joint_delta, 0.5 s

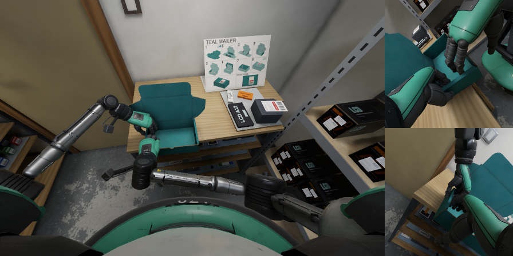R joints 27 0 -81 95 -21 -82 71, 336 181 879, 22 5 -98, 95 21 22, 83, tips 15 -2 125, 20 96 125, 4 96 125, -12 96 122, -27 96 107. L joints 25 43 -31 88 78 -76 -67, 437 216 868, -1 6 -100, -9 99 6, 4, tips 15 -40 123, 21 -59 125, 4 -60 125, -12 -59 121, -28 -58 109. Torso joints 361. Base. Head 0 53. Camera 87 0 1409, 58 0 -81, 0 -100 0

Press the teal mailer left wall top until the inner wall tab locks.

R507496493494505498509499t500501500i502500500m500499500r500500500l500501500 L500500500499501500499496t505471485i499518492m500506498r500503499l500501500 B500500500 E501500
